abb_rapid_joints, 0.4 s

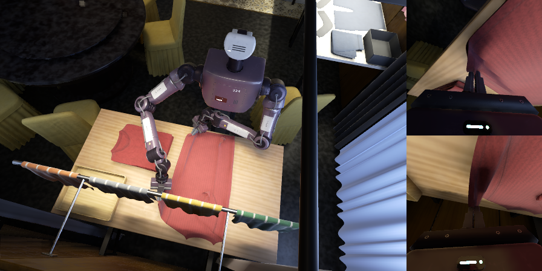R joints 40 47 -55 87 -34 -40 70, 643 -257 915, 64 0 -77, -23 96 -19, 2. L joints 31 8 -106 107 -9 -75 74, 170 -174 856, 30 -38 -88, 74 67 -4, 3. Torso joints 820. Base. Camera 881 -11 2265, -45 -6 -89, -22 98 4
T_ROB_R: MoveAbsJ [40.0,47.2,-54.6,86.8,-33.8,-40.3,70.5], vmax, fine, tool0;
T_ROB_R: g_MoveTo 2.4;
T_ROB_L: MoveAbsJ [30.9,7.7,-106.3,107.0,-9.3,-74.8,74.2], vmax, fine, tool0;
T_ROB_L: g_MoveTo 3.3;
Set_torso [820.2];
Set_base [0.0,0.0,0.0];

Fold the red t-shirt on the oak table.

T_ROB_R: MoveAbsJ [44.5,47.4,-58.9,90.4,-35.9,-42.4,64.2], vmax, fine, tool0;
T_ROB_R: g_MoveTo 5.7;
T_ROB_L: MoveAbsJ [33.9,10.2,-108.9,110.9,-6.9,-73.4,75.6], vmax, fine, tool0;
T_ROB_L: g_MoveTo 5.1;
